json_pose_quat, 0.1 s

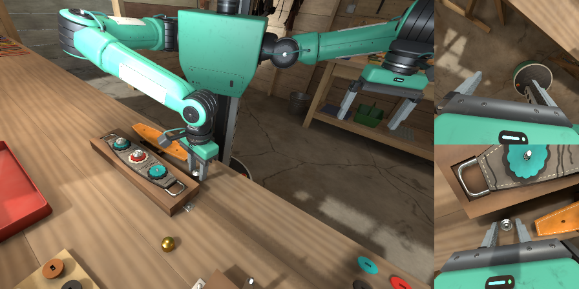R 545 75 14, -1 0 -100, -52 -85 0, 40. L 414 474 216, 0 0 -100, 0 -100 0, 110. Base. Camera 938 207 430, -78 -16 -60, -27 96 8
{"right": {"position": [0.545, 0.075, 0.014], "rotation": [0.002, 0.963, -0.270, -0.002], "gripper": 0.040}, "left": {"position": [0.414, 0.474, 0.216], "rotation": [0.001, 1.000, 0.000, -0.001], "gripper": 0.110}, "base": [0.000, 0.000, 0.000]}

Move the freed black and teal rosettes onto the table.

{"right": {"position": [0.545, 0.075, 0.017], "rotation": [0.001, 0.963, -0.270, -0.002]}, "left": {"rotation": [0.000, 1.000, 0.000, -0.001]}}
